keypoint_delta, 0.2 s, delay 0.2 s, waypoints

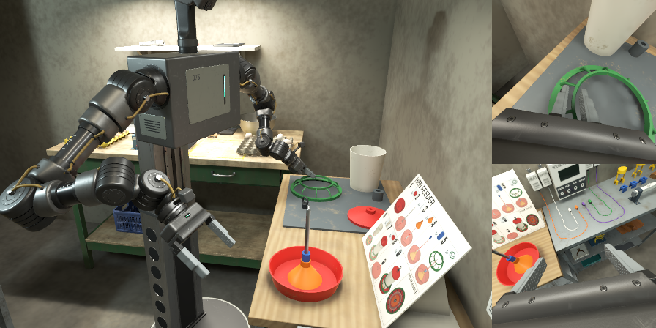R -70 465 652, 71 62 -33, -42 0 -91, 110. L 305 655 1555, 77 63 11, 15 0 -99, 21. Base. Camera 713, 0 36 93, 100 1 0

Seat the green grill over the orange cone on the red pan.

R500500500 L500502500497500520504500479 B500500500
